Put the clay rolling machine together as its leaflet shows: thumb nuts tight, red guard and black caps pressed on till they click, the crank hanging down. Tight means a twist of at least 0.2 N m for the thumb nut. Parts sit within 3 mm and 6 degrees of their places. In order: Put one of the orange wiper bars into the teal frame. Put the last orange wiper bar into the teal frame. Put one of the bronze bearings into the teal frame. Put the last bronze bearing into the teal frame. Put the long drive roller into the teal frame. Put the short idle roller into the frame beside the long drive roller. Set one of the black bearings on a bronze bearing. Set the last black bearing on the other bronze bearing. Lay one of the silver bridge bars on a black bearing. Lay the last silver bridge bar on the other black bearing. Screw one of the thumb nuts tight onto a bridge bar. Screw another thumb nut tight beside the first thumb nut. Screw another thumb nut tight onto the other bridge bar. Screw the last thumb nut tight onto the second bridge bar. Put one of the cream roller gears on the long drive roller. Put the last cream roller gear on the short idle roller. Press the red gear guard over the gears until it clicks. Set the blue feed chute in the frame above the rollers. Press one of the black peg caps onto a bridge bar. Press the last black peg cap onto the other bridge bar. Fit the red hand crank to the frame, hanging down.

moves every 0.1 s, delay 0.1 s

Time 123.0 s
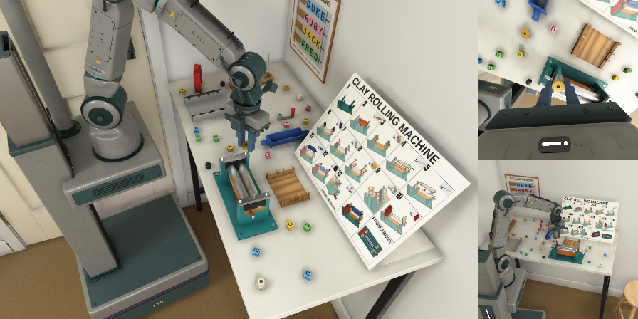C546 R501671424499600500575500434024e431571458

hold
hold
R500501500
R500503500
R500505500
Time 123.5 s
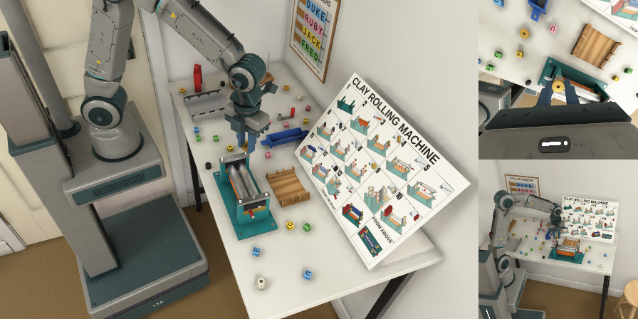C546 R501671424500600500575500434024e431571458

R500506500
R500506500
R500505500
R500504500
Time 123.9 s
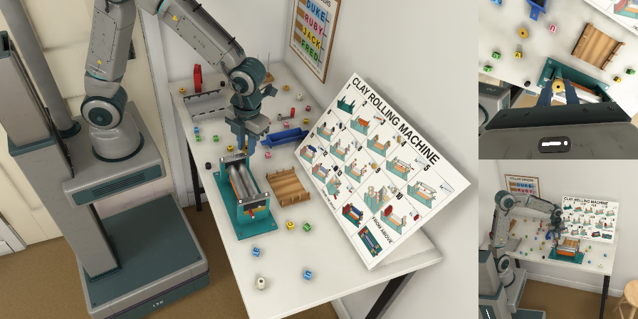C546 R501674424499600500575500434024e433572458

hold
hold
R500501500500516500500
R500501500500533500500
R500500500500544500500
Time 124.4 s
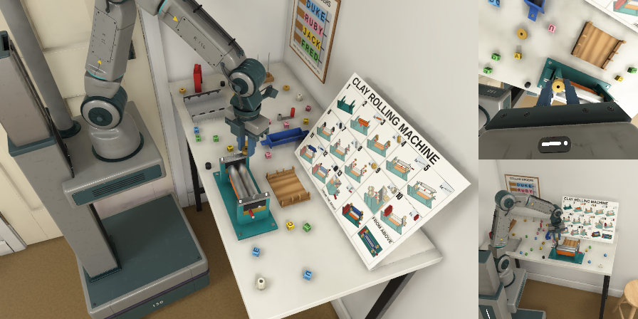C546 R501674424499600500569500428024e433572458

R500501500500551500500e505502510
R500501500500554500500
R500501500500555500500
R500501500500555500500
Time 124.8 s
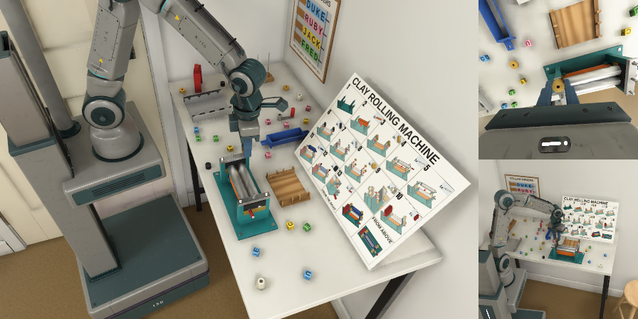C546 R501674424499600500505500400024e435573461

R500501500500555500500
R500501500500555500500
R500501501500555500500
R500501501500555500500
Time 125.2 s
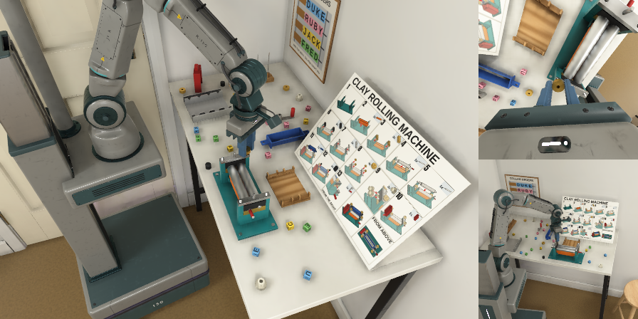C546 R501674424499600500430499428024e436574465

R500501501500555500500e508505515
R500501501500554500500
R500501501500554500500
R500501501500555500500
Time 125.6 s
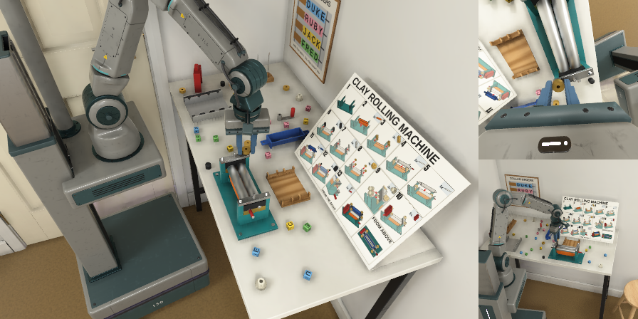C546 R501674424499600500400499501024e439575471

R500501501500555500500e511509520
R500501501500555500500
R500501501500555500500
R500501501500554500500
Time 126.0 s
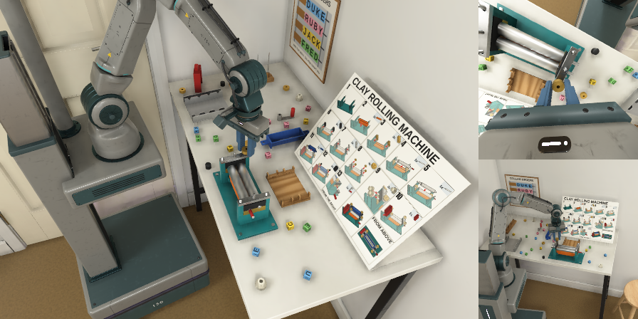C546 R501674424499600500432499574024e444579479

R500501501500553500500
R500501501500545500500
R500501501500532500514
R500501501500504500509
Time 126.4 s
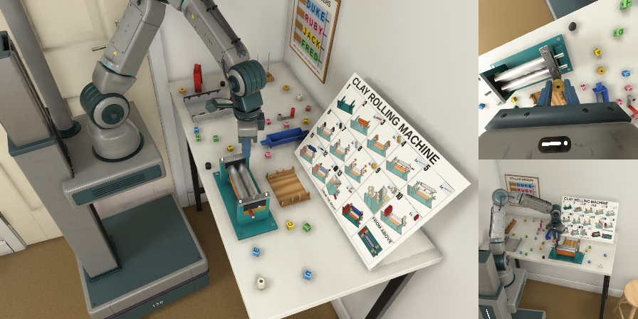C546 R501674424499600500501500600024e449584487

R500501500500475500500
R500500499500456500500e490488484
R500499499500448500500
R500500500500445500500
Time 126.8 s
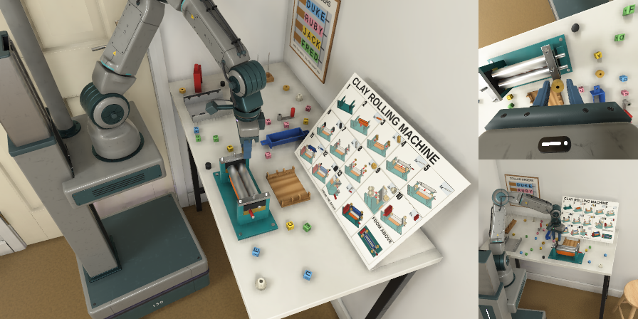C546 R501675424499600500477499597033e447583484

R500500499500444500500
R500500500500444500500
R500499501500444500500
R500499500500444500500
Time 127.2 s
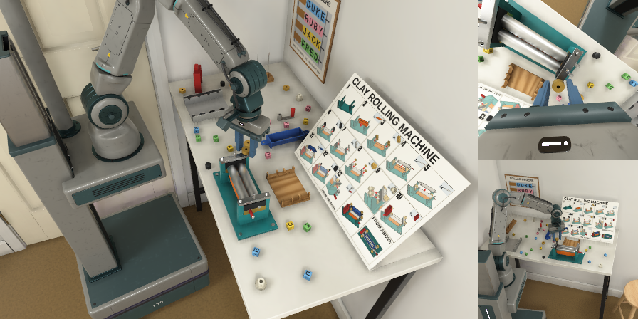C546 R501675424499600500413499549033e442577475

R500500499500444500500
R500500500500444500500
R500500500500444500500
R500500500500445500500
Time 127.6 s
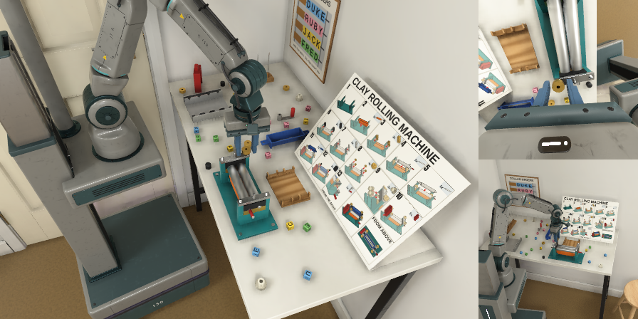C546 R501675424499600500405499468033e438574468

R500500500500445500500
R500499500500444500500
R500500500500444500500
R500500500500444500500
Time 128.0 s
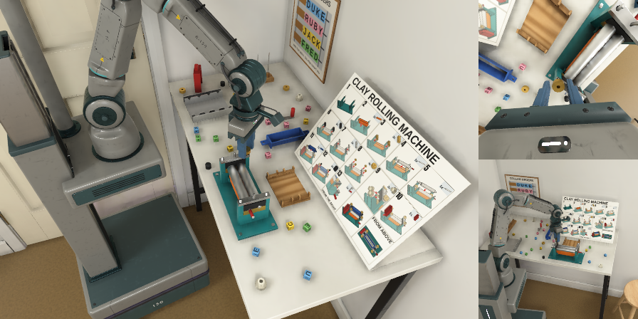C546 R501675424499600500460500408033e435573463

R500500500500444500500
R500500500500444500500
R500500501500444500500
R500500500500444500500
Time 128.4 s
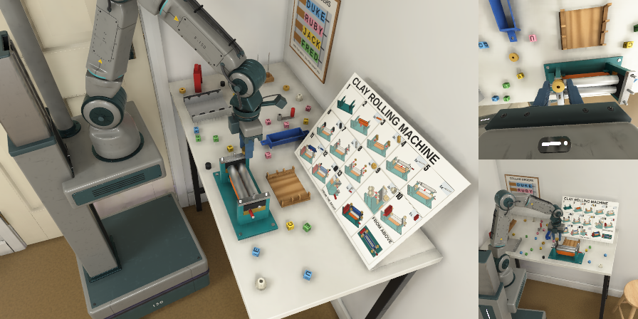C546 R501675424500600500541500409033e434572459

R500500500500446500500
R500500500500454500500e499500498
R500499500500464500467
R500500501500479500500
